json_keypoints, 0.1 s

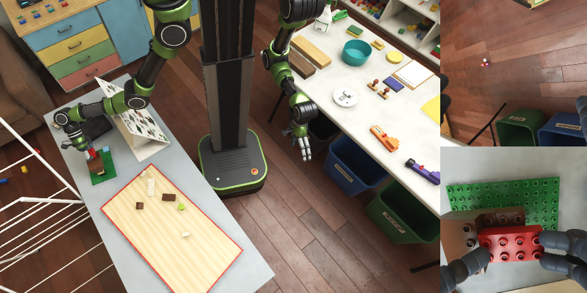R 133 -750 892, 2 0 -100, -98 -22 -2, 44, tips 0 -30 128, 12 31 131, -12 31 130. L 369 237 953, 55 3 -84, -83 -5 -55, 126, tips 0 75 145, 12 -74 147, -12 -73 147. Base. Camera 886 -203 2107, -47 7 -88, 20 98 -3
{"right": {"points": [130.7, -750.0, 1011.6, 164.5, -743.3, 892.3, 102.4, -757.3, 890.9], "thumb": [0.0, -29.8, 128.5], "index": [11.5, 31.0, 131.1], "middle": [-11.5, 30.9, 130.1]}, "left": {"points": [302.8, 233.2, 1052.8, 307.8, 233.3, 912.4, 429.6, 240.1, 992.8], "thumb": [0.0, 75.2, 145.4], "index": [11.5, -74.1, 146.5], "middle": [-11.5, -73.5, 146.5]}, "base": [0.0, 0.0, 0.000]}

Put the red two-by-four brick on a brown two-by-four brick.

{"right": {"points": [130.3, -748.5, 996.5, 156.3, -742.9, 877.0, 109.0, -753.5, 876.0], "thumb": [0.0, -7.0, 115.5], "index": [11.5, 9.9, 122.2], "middle": [-11.5, 13.6, 123.4]}, "left": {"points": [303.1, 232.0, 1053.1, 307.9, 232.4, 912.7, 429.8, 238.9, 993.0]}}
